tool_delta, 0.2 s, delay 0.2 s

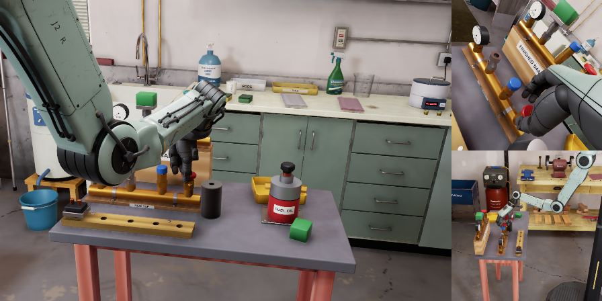R -98 424 982, 0 100 0, -39 0 92, 42, tips 20 28 148, 30 89 150, 8 90 150, -13 49 80. Base. Camera 530, 2 34 94, 100 -5 0

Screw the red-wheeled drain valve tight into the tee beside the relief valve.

R484497498500501496506t500495501i500500500m500500500r500500500 B500500500
